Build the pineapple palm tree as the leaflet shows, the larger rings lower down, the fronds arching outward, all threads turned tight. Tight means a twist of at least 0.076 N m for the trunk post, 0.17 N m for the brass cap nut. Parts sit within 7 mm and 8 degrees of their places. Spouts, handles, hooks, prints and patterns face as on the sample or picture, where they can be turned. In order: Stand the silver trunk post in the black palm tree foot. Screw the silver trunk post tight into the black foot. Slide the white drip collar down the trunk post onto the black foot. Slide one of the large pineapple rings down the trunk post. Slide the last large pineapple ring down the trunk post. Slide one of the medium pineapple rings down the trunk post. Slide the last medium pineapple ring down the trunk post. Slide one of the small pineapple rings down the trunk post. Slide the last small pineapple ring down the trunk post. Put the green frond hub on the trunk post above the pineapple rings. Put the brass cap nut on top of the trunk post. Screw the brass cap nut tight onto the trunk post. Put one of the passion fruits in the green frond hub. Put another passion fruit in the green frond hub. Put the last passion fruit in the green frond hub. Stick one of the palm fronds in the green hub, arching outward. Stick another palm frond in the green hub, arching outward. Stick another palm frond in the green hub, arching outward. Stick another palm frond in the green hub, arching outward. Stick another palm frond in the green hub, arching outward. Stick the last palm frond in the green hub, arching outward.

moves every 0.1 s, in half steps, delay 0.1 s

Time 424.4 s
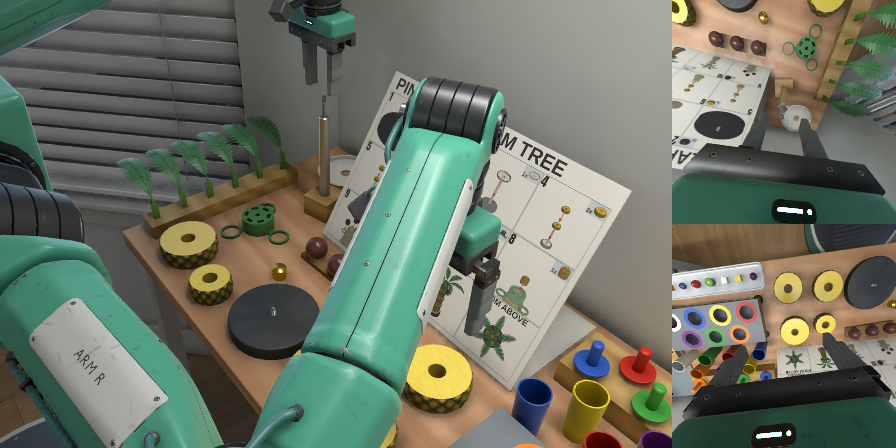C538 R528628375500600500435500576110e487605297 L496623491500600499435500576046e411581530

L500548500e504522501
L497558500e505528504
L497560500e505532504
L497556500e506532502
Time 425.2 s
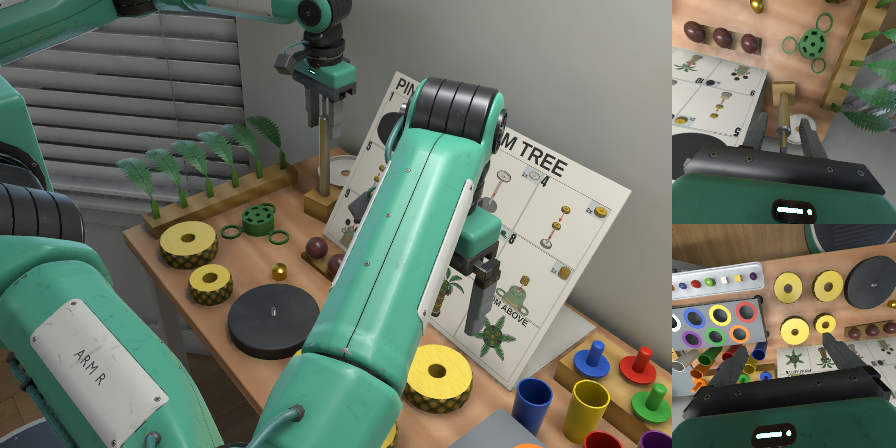C538 R528628375500600500435500576110e487605297 L497643491499600500435500576046e412591532

hold
hold
L497498500500500500465
hold
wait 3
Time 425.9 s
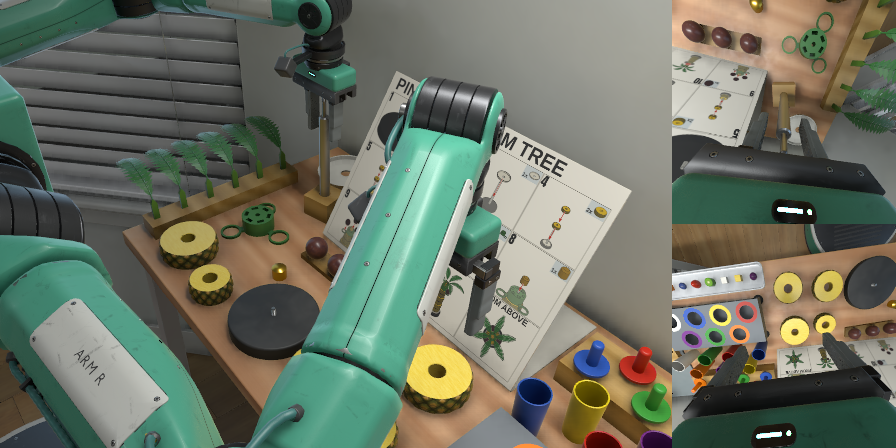C538 R528628375500600500435500576110e487605297 L497644491499600500435499576046e412592532

hold
hold
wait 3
L497494500500500500490
L497480500
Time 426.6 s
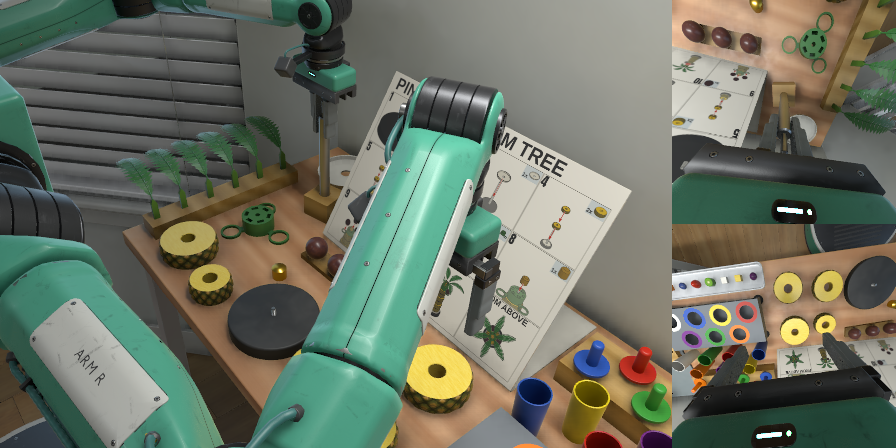C538 R528628375500600500435500576110e487605297 L497644491499600500435499576018e412592532

L497464500
L496452499
L495446496
L492448482498496499500
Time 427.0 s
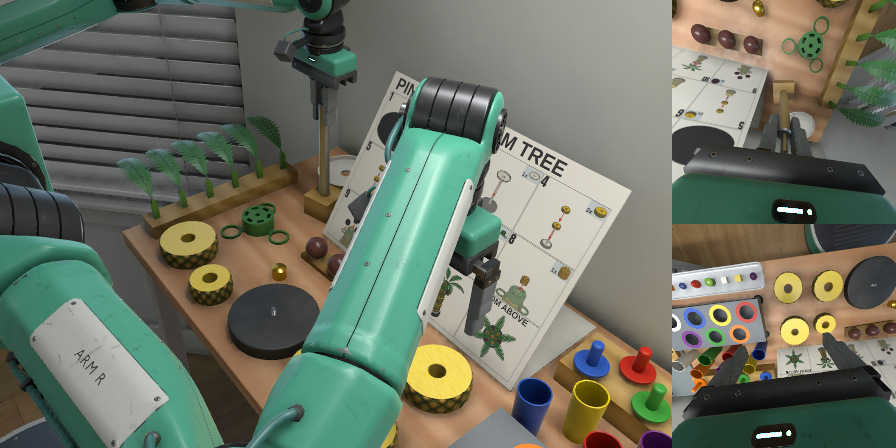C538 R528628375500600500435500576110e487605297 L497636491499600500435499576018e412589531

L488458463500492500500e505474486
L480466435501484498500e511472478
L474472411500476500500e517478472
L472478401500470500500e522484466
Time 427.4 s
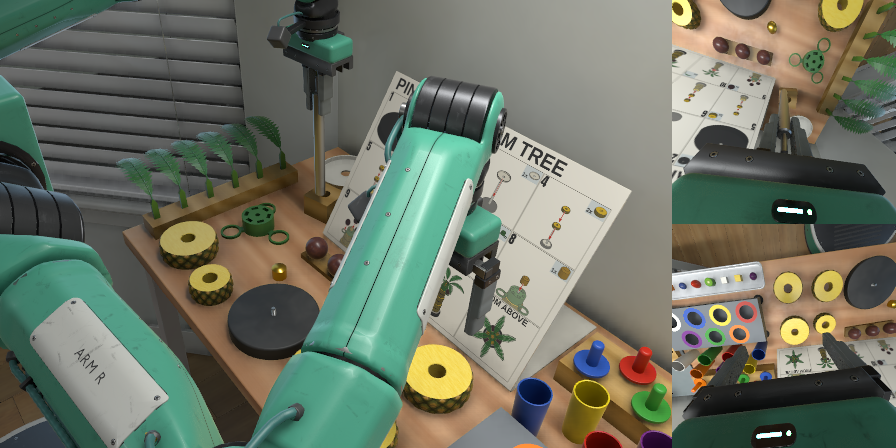C538 R528628375500600499435500576110e487605297 L494628480500600500428500569018e413583528

L471484400500468500500e520482465
L471492400498466499500e523484462
L471494403497464500500
L471498403499462502500
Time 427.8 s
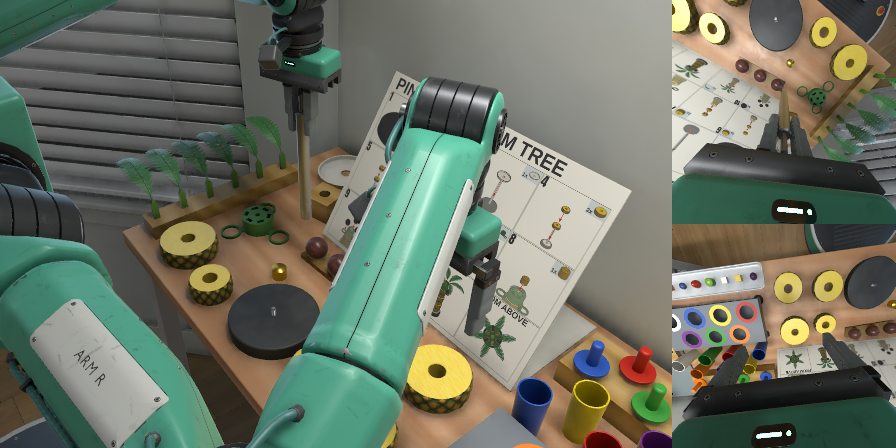C538 R528628375500600500435500576110e487605297 L488625458500600500413500549018e417578521

L472502401500462500500
L472506398500464500500
L471510400498468499500e526490443
L473516407498472499500e525492445
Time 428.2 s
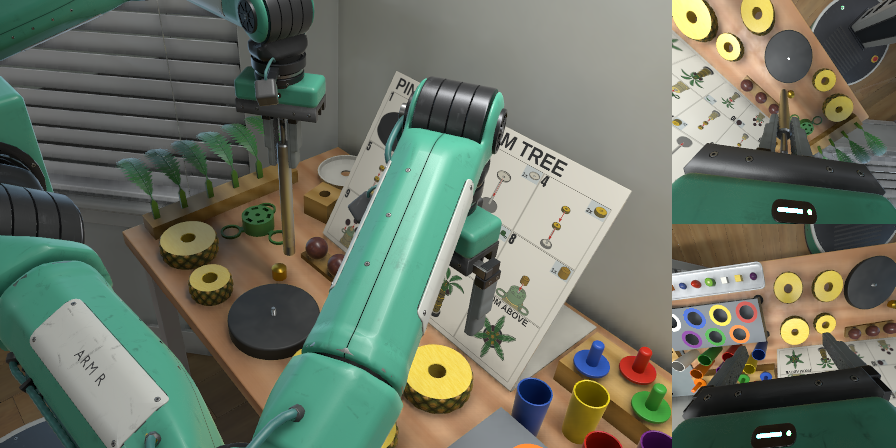C538 R528628375500600500435500576110e487605297 L483626436499600500403499524018e423576510

L475518417500476500500e523498446
L480516438500484500500e518504458
L486512458498490499500e512504471
L492504479
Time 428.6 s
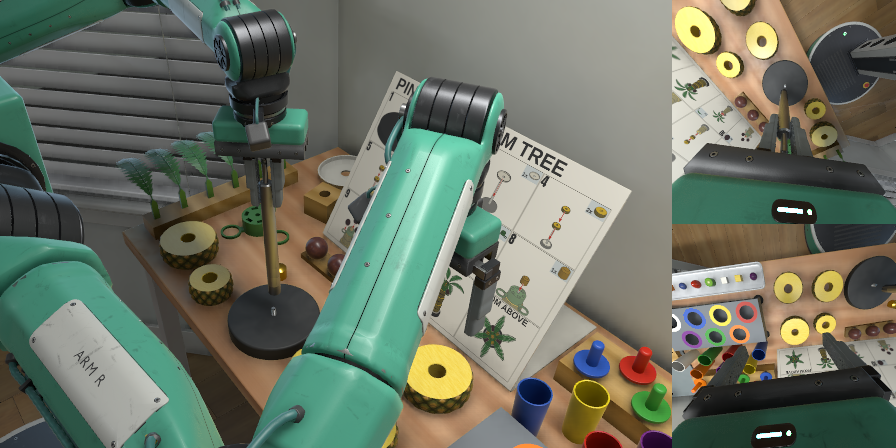C538 R528628374500600500435500576110e487604297 L478631420500600501400500508018e428575500

hold
hold
hold
L497498500
L497504500
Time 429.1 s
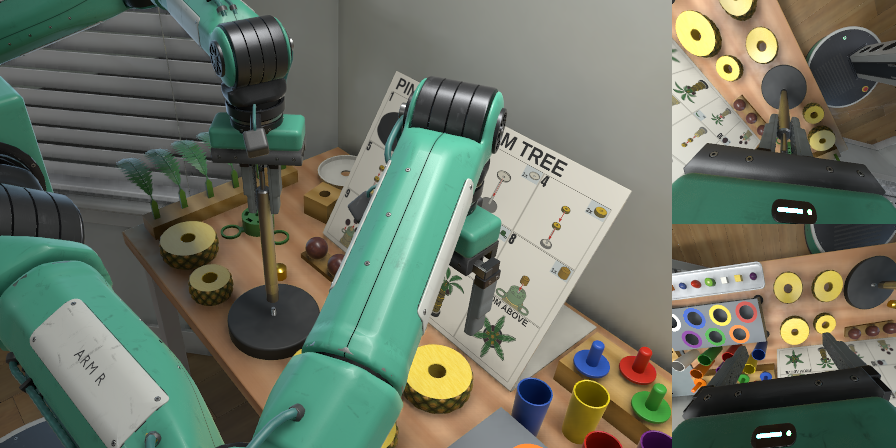C538 R528628375500600500435500576110e487604297 L478631418500600500400500507018e428575498

L497508500502500501500
L497508500
L497508500
L497510500
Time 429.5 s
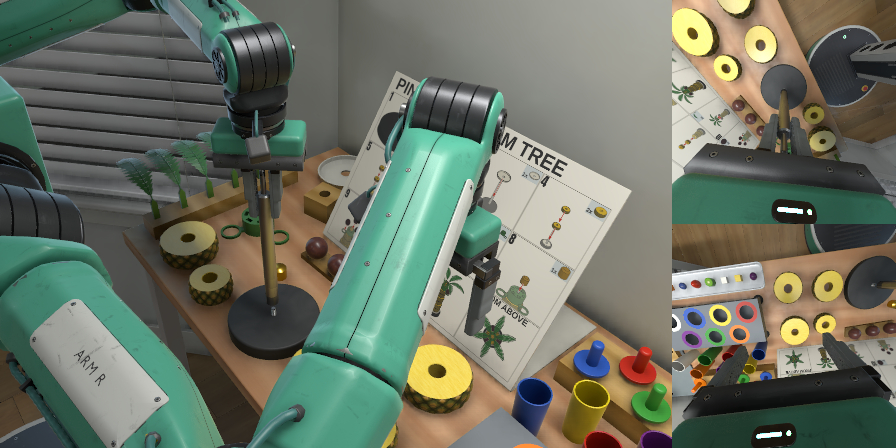C538 R528628375500600500435500576110e487604297 L478633418499600501400499507018e429576498

L497510500
L497508500
L497508500
L497510500
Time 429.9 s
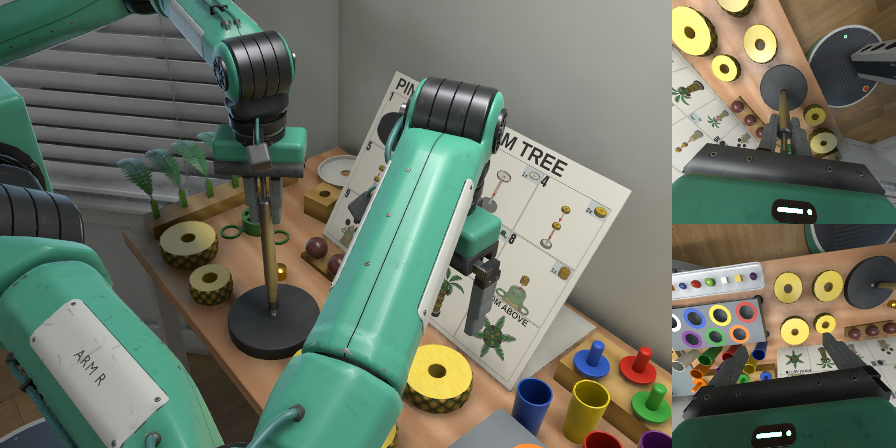C538 R528628375500600500435500576110e487604297 L478635418499600501400499507018e429577498

L497510500
L497508500
L497508500
L497508500
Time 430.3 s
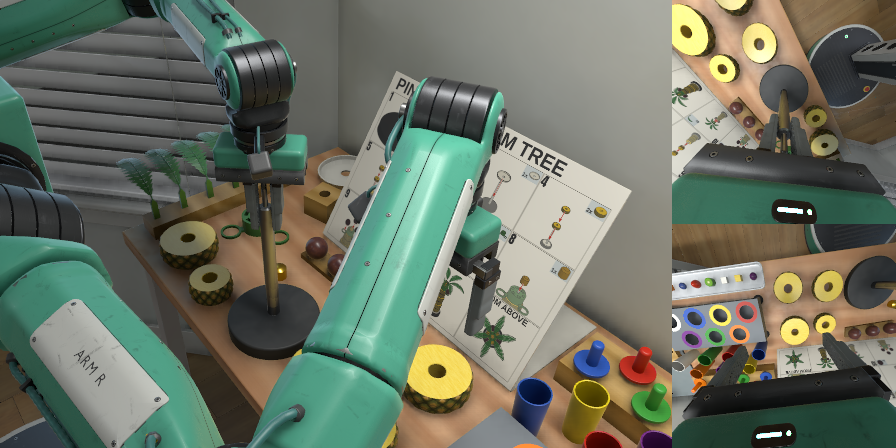C538 R528628375500600500435500576110e487604297 L478638418499600501400499507018e429579498

L497506500
L497498500
hold
hold
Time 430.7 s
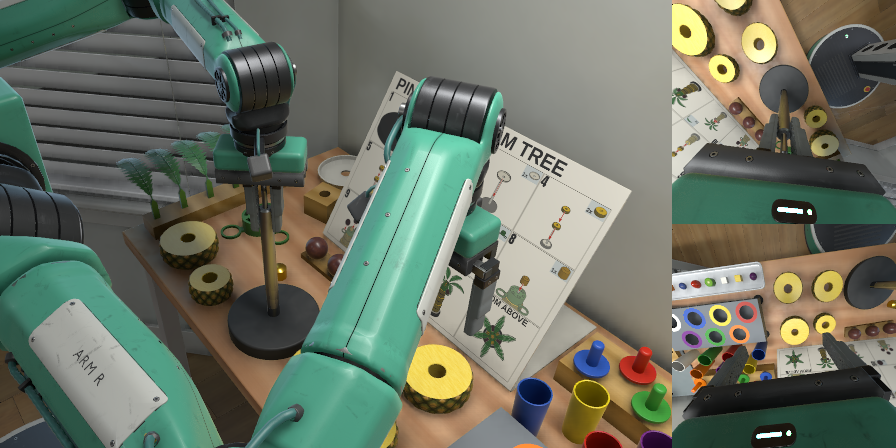C538 R528628375500600500435500576110e487604297 L478639418499600501400499507018e429579498

hold
hold
hold
L496498502500524500500
L496498502500552500500
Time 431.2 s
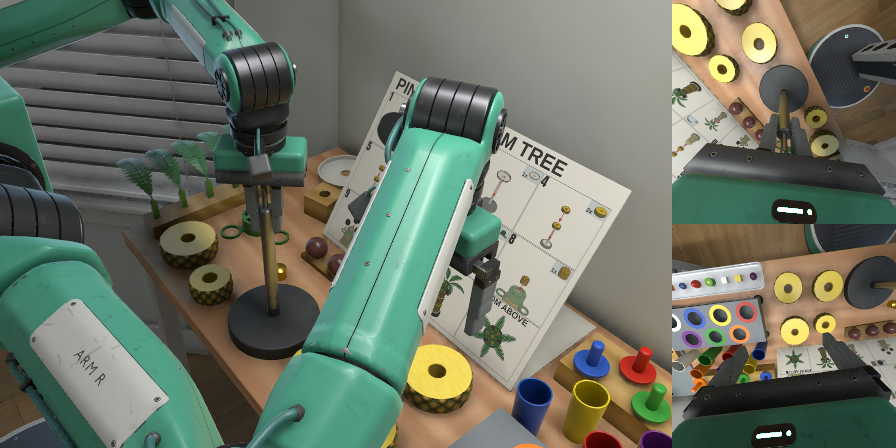C538 R528628375500600500435500576110e487604297 L478639418499600501400499509018e429579498

L499498502500580500500
L497498500500598500500
L497498500500606500500e505518497
L499498502500608500500
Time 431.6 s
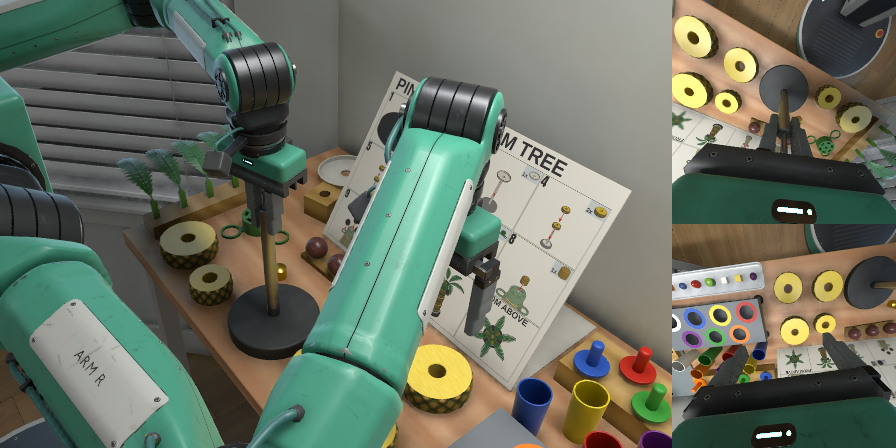C538 R528628375500600500435500576110e487604297 L478639418499600501425499567018e430583499

L497498500500606500500
L496498502500606500500e504516498
L497498503500608500500
L497498500502608501500
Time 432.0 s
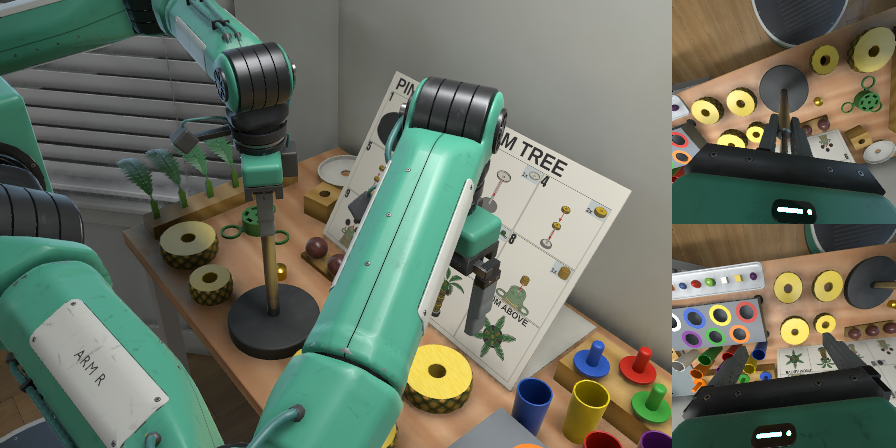C538 R528628375500600500435500576110e487604297 L478639418499600500497500600018e431587499

L497498500502608501500e503514497
L496498502500608500500
L497498500502608501500
L499498502502608501500e504510493
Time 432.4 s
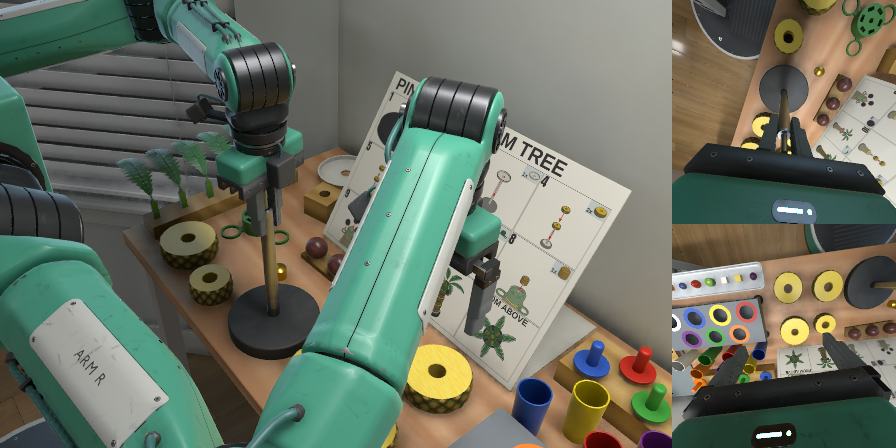C538 R528628375500600500435500576110e487604297 L478639418499600500571500571018e431590499

L496498502500606500500
L497498500502606501500
L497498500502608501500e504510493
L496498502500608500500
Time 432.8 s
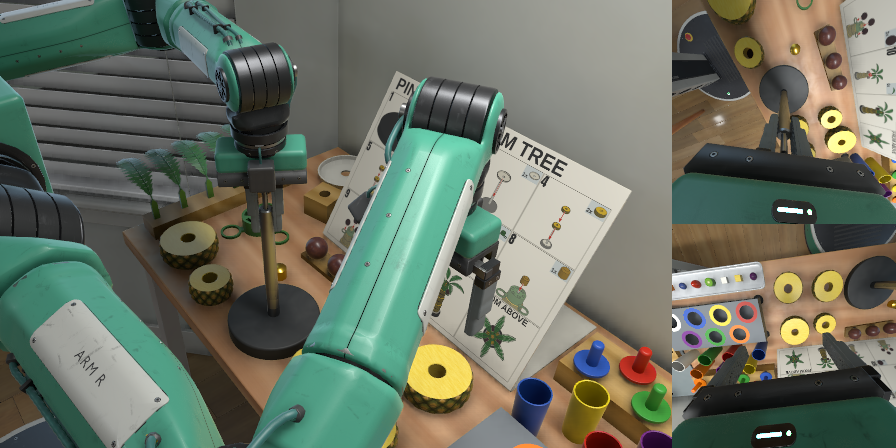C538 R528628375500600500435500576110e487604297 L478639418499600501600501498018e432593499

L496498502500608500500
L497498500502608501500e502506494
L497500500502608501500
L496500502500608500500
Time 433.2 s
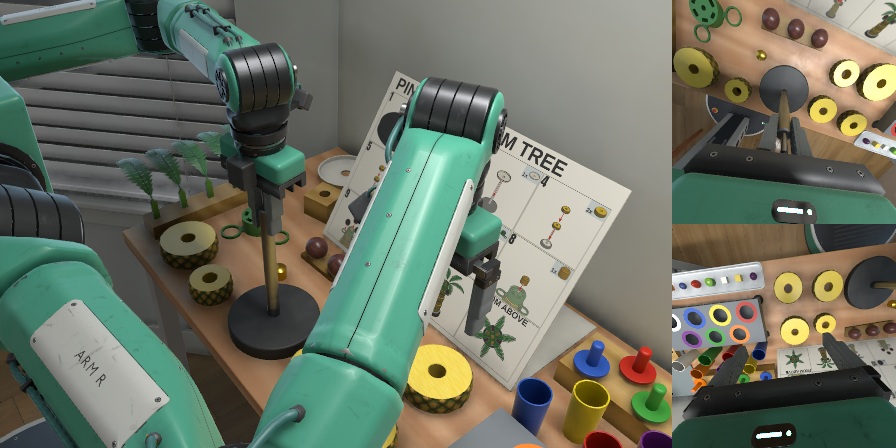C538 R528628375500600500435500576110e487604297 L478639418499600501567501426018e432594499

L496500502500608500500e501508498
L499500502502608501500
L496500502502608501500e498486499
L496500502500608500500e496470502
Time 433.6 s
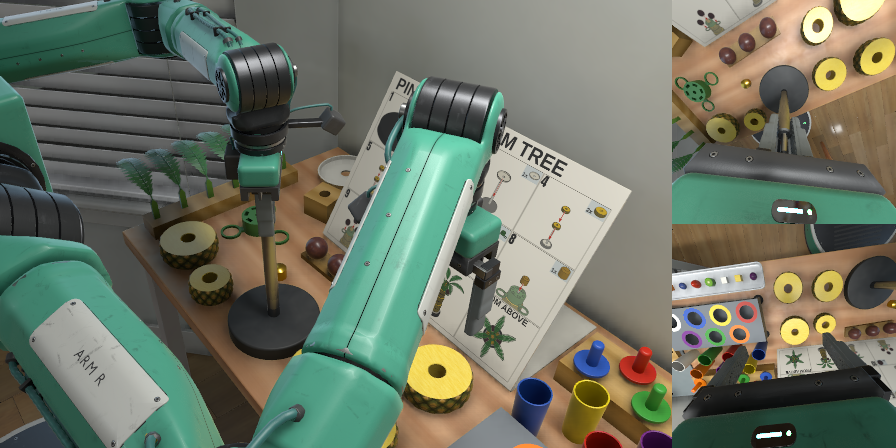C538 R527628375500600500435500576110e487604297 L478639418499600500492500400018e432596499

L497500500502608501500
L497500500502600501500
L497500503500562500500
L496500502500522500500
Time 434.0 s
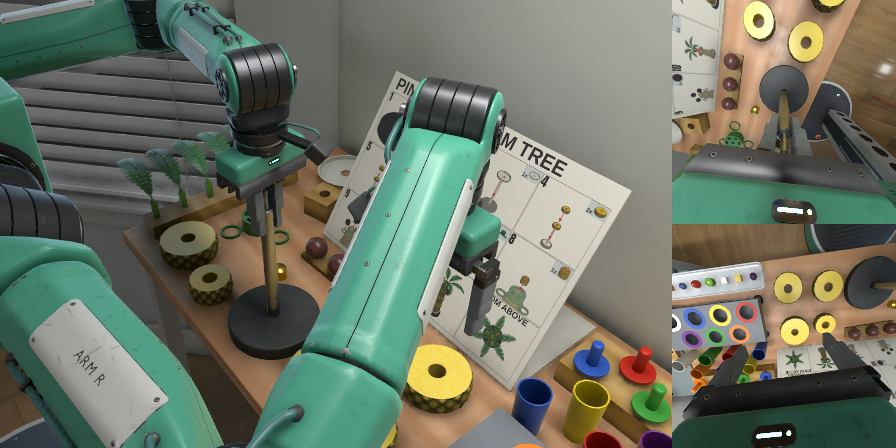C538 R527628375500600500435500576110e487604297 L478639418499600500426500432018e432593499

hold
hold
L497498500
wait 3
L497498500500500500511
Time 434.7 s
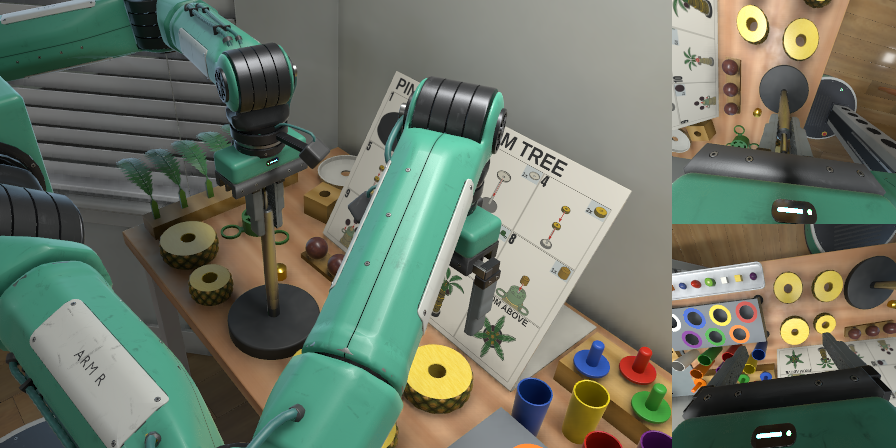C538 R528628375500600500435500576110e487604297 L478639418499600500424500435018e432594499

hold
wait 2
L496500502500498500500
L496500502502466501500
L497498500500424500500
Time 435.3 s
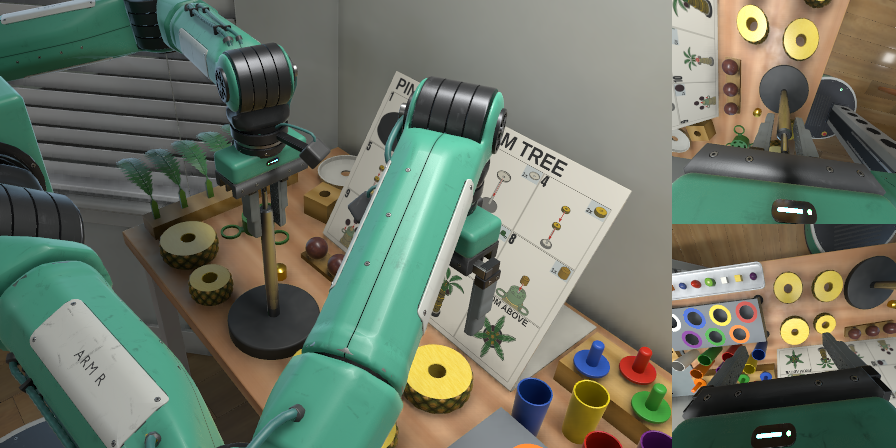C538 R528628375500600500435500576110e487604297 L478639418499600500424499435029e432594499

L498498499501400498500e498490499
L497498500501392498500
L497498500500390500500
L497498500500390500500e498488499
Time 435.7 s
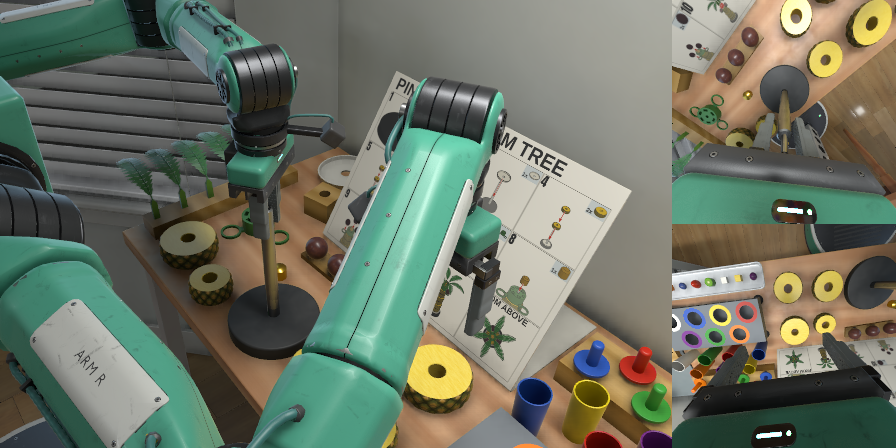C538 R528628375500600500435500576110e487604297 L478639418499600501481501402029e432592499

L497498500501390498500
L497498500501390498500
L496498499500390500500e498490499
L497498500500388500500
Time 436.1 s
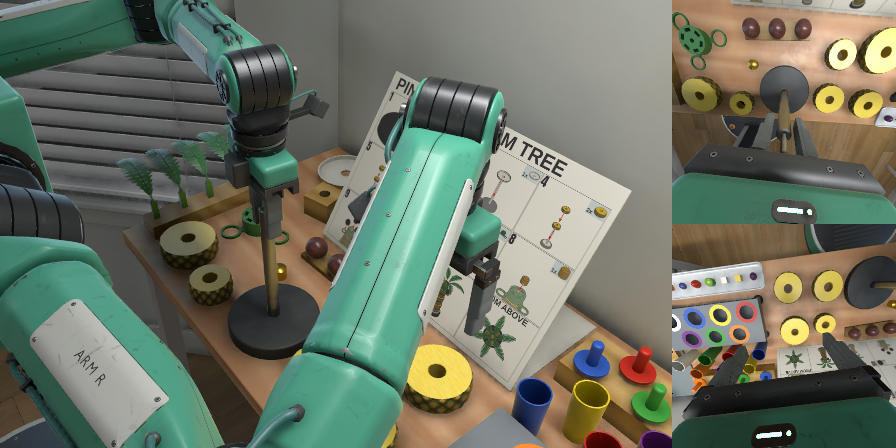C538 R528628375500600500435500576110e487604297 L478639418499600501560501420029e431590499

L497498500501388498500e498484496
L497498500500390500500
L497498500500390500500e498484496
L497498500500388500500
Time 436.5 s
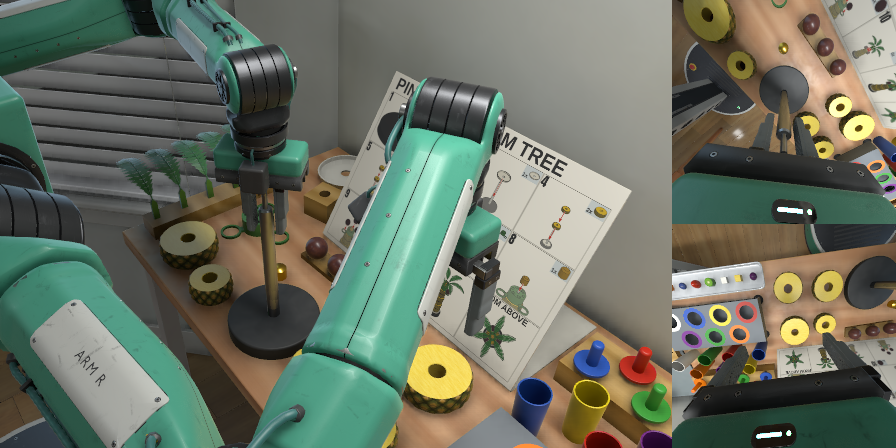C538 R528628375500600500435500576110e487605297 L478639418499600501600501491029e431587499

L496498502501388498500
L496498502501390498500e497482497
L497498500500390500500
L496498499500390500500e497480495
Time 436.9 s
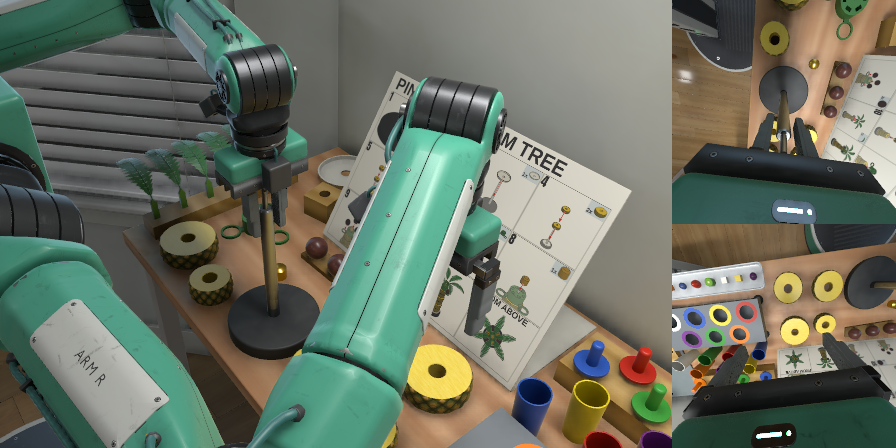C538 R528628375500600500435500576110e487604297 L478639418499600501573500568029e430583498

L496498499500390500500
L497496500501390498500e495476493
L497498500501388498500
L497498500500388497500e495474490
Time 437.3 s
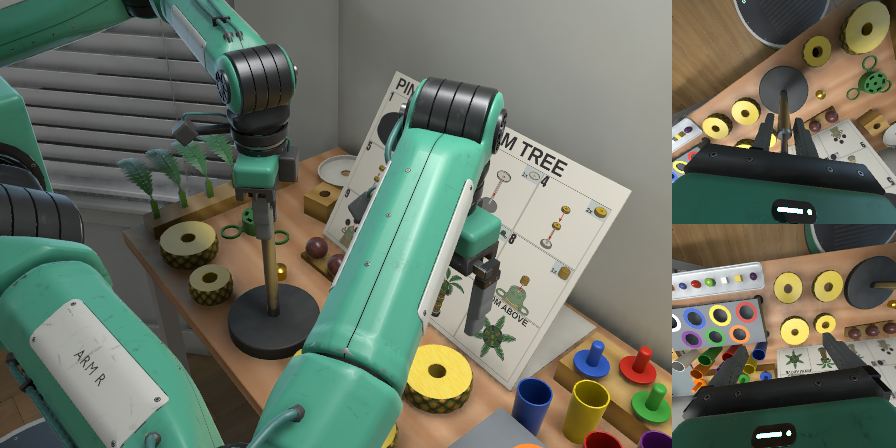C538 R528628375500600500435500576110e487604297 L478639418499600501499499600029e429578497

L497498500498390499500
L497498500500390500500e495476490
L497498500500390500500
L496498499500390500500e493470486
